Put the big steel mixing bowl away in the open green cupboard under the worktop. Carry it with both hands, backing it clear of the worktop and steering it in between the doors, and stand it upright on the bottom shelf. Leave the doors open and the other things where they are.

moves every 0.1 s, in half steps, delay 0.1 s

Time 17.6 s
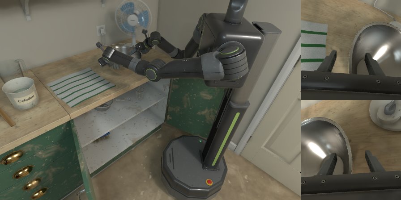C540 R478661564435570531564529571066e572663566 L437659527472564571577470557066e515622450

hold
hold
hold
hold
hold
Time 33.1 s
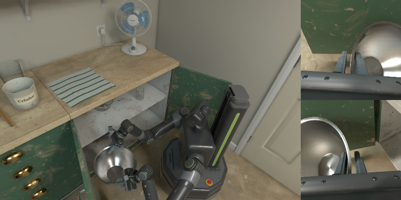C540 R446771432446570454461527588016e511791483 L465770378424565498473472592018e533790340

R508500493
R508504502495494499500 L496502516504506502500
R510510513496496500500 L495510526504508502500
R512522528495500499500 L491520540504512502500
R514530540495502499500 L488530551503514501500
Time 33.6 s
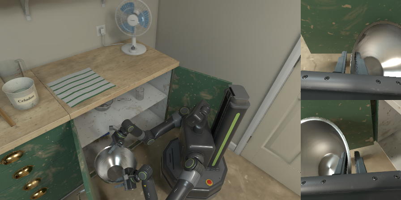C540 R446773435444570455463527589016e512793483 L465772380424565499475472593018e532792342

R517540557495506499500 L483540566504518500500
R520548569496508500500 L481548578505520501500
R520552577496510500500 L479552587505522501500
R519554579496512500500 L478552589504524500500
R519552579495512499500 L477550590504524500500
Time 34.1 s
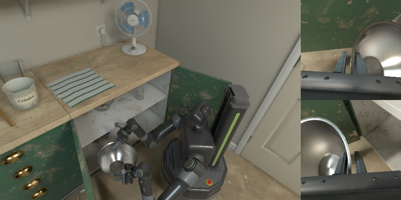C540 R450786454439570463475527593016e517808487 L461785398425565510488472595018e524809358

R520552581496512500500 L476550593505524501500
R520552581494514501500 L475550596505526501500
R520550581494514501500 L475548596506526499500
R520548581496516500500 L475548599506526499500
R520546581497516502500 L475546599507526500500
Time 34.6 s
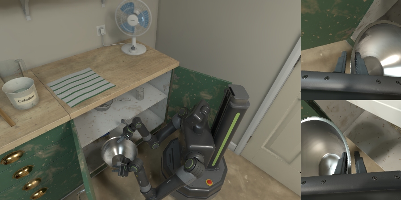C540 R454800478433570475493528596016e525824496 L454799420428565524507473596018e522826386

R520546581497516502500 L476544600504526500500
R521544578497516502500 L478542601504526500500
R521542578497516502500 L478540601506526499500
R522540577497518502500 L478538604506528499500
R521538576497518502500 L478536604506528499500
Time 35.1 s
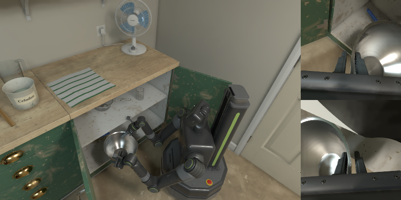C540 R460813502429570489513528595016e534836510 L447812445434565538527472592018e526833411

R523536575497518502500 L480534604506528499500
R525534574497518502500 L483532605506528499500
R524532572498518504500 L485530604505528497500
R526530571498520504500 L486526606505530497500
R527528570498520504500 L487524608505530497500
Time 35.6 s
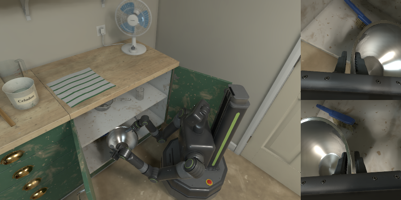C540 R466823523429570505534528590016e544844526 L441822471445565552547473584018e528831428

R527524570499520503500 L490522608505530497500
R528522567499520503500 L494520608505530497500
R529520564498520504500 L497518609505530497500
R529516564499520503500 L500516609505530497500
R530512563499520503500 L502512610505530497500
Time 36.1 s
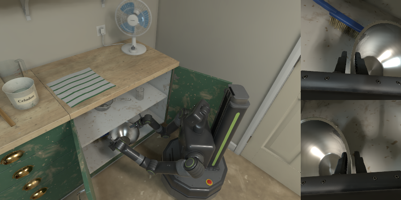C540 R474830543432570522554528579016e555847542 L438829498459565564566473570018e524823439

R531512561499522503500 L504508609504532495500
R528506551498520504500 L507502598502528496500
R524500541500514504500 L509498583504524495500
R517498529500510504500 L512496563504518495500
R511498519500504504500 L512494544502514496500
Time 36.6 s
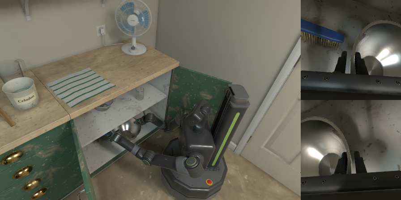C540 R482832558438570536570528566016e563846556 L437831522473565571579472554018e515806447

R505496509499500503500 L511494526
L510496513
hold
hold
R497496495500496504504 L510494506502504496504
R497500495 L510498506
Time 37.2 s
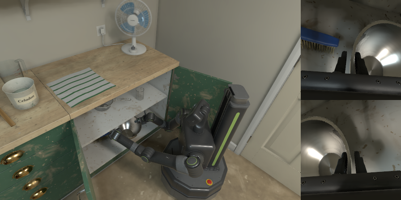C540 R483832561440570538572528563016e564845559 L437831526476565572581472552018e513799449

R498504497 L510502506
R498506497 L510504506
R497506495 L509504504
R495506496 L509506504
R495506496 L509506504
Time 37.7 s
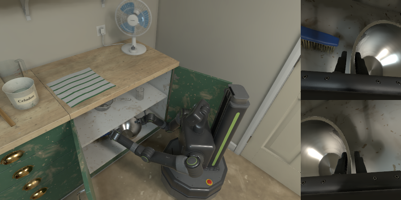C540 R484834561439570538572528563016e566846558 L437833526476565572581472552018e513799449

R498506497 L510506506
R498510497 L510508506502504496500
R500500500500500500500 L502500499500500500500
R498498497500496500500
R499498498499496503500
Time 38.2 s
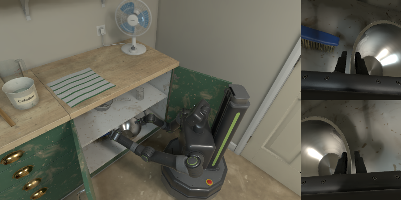C540 R484835561440570538573528563016e567846557 L437834526476565572581473552018e513798449

hold
R499498498
hold
L502498499502500499536
R498498497499496503500
hold
R500498496500496504500
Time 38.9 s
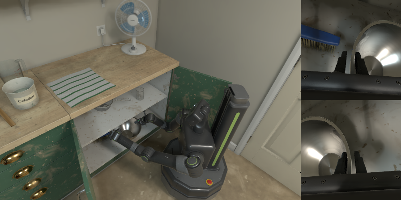C540 R483835561440570538572528563016e566846558 L437834526476565572581473552018e513799449

hold
hold
R500496500
hold
hold
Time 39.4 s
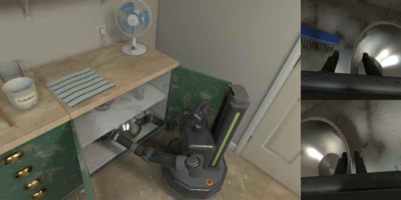C540 R483835560438569537571529564016e567846558 L437834526476565572581472552054e513799449

R500500500 L500478496508498505500
R500504500 L498448489516496511500
L500424477524492516500
L506414459526490517500
R499502505502502499500 L501426434523492515500
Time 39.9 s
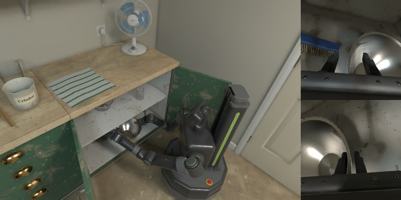C540 R483836560438569536571530564016e568846558 L437822523468553579581473552054e517808447

R497502515502508499500 L488448412515496510500
R495500526503514501500 L476468400510498506500
R494500534504520500500 L472476398506498503500
R494498534504518500500 L471478403506498503500
R496498525503514501538 L474480416
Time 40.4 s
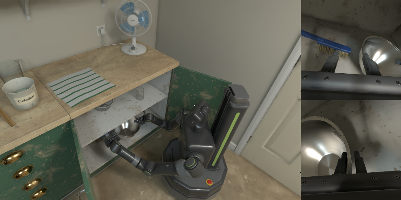C540 R482836566442570542577530556016e566845560 L432811498461541582581472552054e517818433

R497498515503510501500 L483488443504500502500
L493492476
L499498494
R500498500
hold
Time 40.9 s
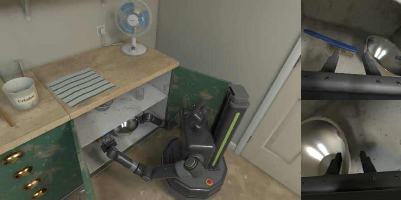C540 R481836568445569546580529552049e565844561 L429809488460539583581472551054e514818423

hold
R503482501505502504500
R508460502512504509500
R511440503520506514500
R511428503523508515500
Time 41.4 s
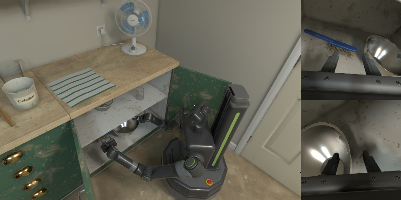C540 R482831569443564552580530552054e564845560 L429809488460539583581472551054e514818423

R512420497525510515500
R516416488526510517500
R521422481523508515500
R523432477519508512500
R518454480512506509500
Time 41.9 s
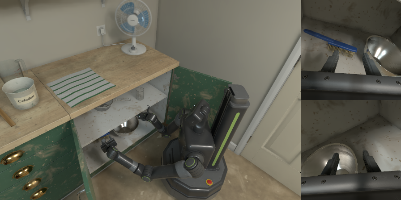C540 R487810566440542568580529552054e557848544 L429809488460539583581472551054e514818423

R510480489
R502496499503500501500
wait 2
R502498499
L501498502
L499498503
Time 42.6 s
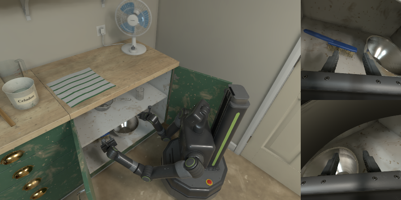C540 R488806564440538571580529552054e555849535 L429809488460539583581472551054e514818423

hold
hold
hold
hold
hold
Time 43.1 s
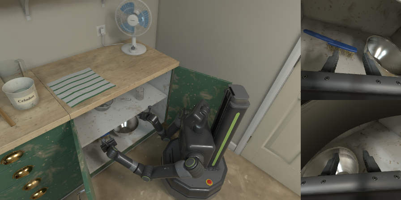C540 R489806564440538571580529552054e555849535 L429809488460539583581472551054e514817423

hold
hold
hold
hold
hold
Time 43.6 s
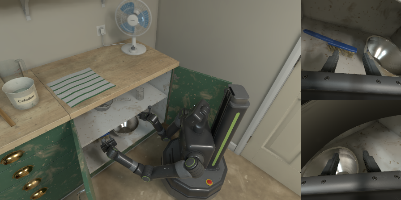C540 R489806564440538571580529552054e555849535 L429809488460539583581472551054e514817423

done
